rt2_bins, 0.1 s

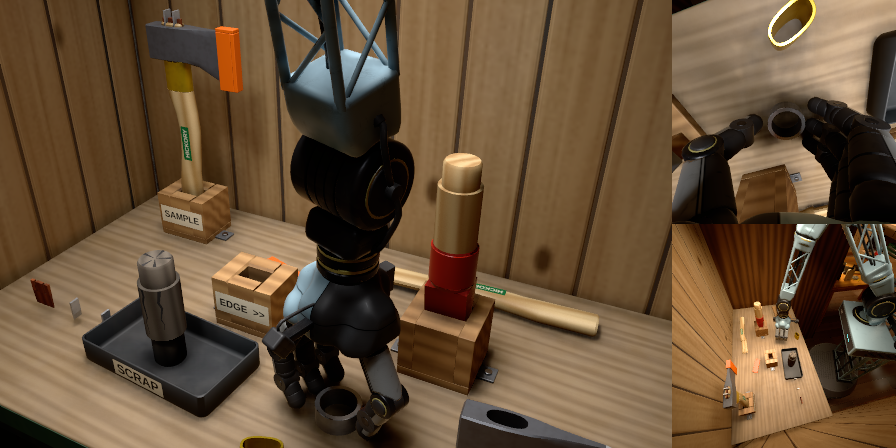R 539 20 34, 0 5 -100, 1 100 5, 58, tips 0 -41 176, 30 39 178, 0 40 178, -30 39 178. Camera 174 -350 548, 60 63 -49, 72 -69 0

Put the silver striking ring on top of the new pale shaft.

0 128 128 127 128 128 128 180 128 131 128 128 125 128 128 136 128 128 125 128
